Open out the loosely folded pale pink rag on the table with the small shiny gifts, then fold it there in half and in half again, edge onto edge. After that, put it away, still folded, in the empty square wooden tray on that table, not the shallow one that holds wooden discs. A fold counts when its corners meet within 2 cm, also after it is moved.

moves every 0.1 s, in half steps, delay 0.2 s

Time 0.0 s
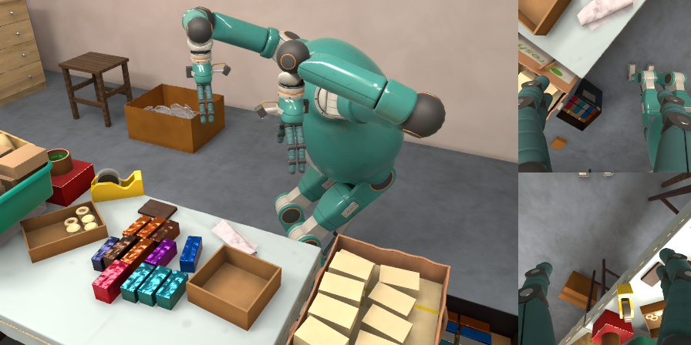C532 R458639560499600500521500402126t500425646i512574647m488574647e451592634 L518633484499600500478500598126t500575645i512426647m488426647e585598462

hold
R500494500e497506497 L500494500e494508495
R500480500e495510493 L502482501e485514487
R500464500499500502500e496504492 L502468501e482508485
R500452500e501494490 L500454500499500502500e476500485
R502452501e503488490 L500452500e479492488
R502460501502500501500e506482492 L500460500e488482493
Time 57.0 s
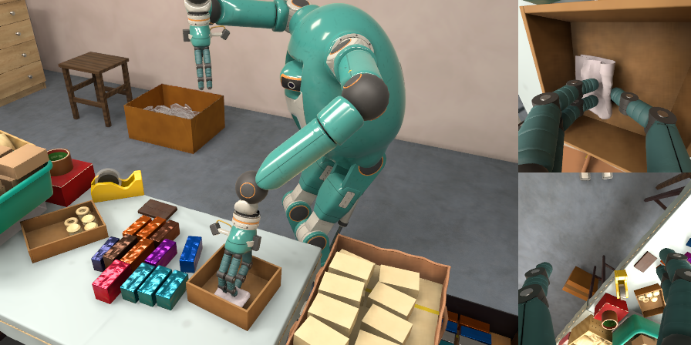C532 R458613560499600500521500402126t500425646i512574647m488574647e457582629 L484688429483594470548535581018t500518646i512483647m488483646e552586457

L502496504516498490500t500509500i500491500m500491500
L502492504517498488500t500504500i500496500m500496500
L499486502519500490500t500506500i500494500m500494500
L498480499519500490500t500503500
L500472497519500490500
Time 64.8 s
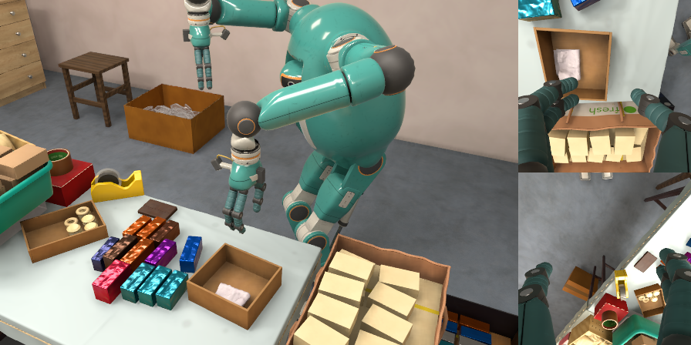C532 R458613560499600500521500402126t500425646i512574647m488574647e458582630 L493650448500600499551500586068t500543646i512458647m488458646e565572459

L502498504
hold
hold
hold
hold
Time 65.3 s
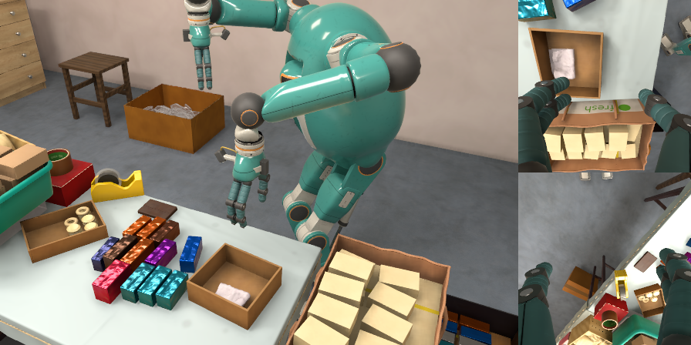C532 R458613560499600500521500402126t500425646i512574647m488574647e458582630 L494648450501600500551500586085t500551646i512450647m488450646e566571459

hold
hold
hold
hold
hold
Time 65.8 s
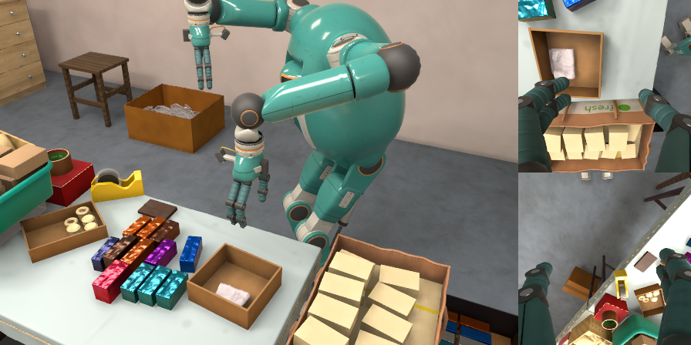C532 R458613560499600500521500402126t500425646i512574647m488574647e458582630 L494648450501600500551500586085t500551646i512450647m488450646e566571459

done
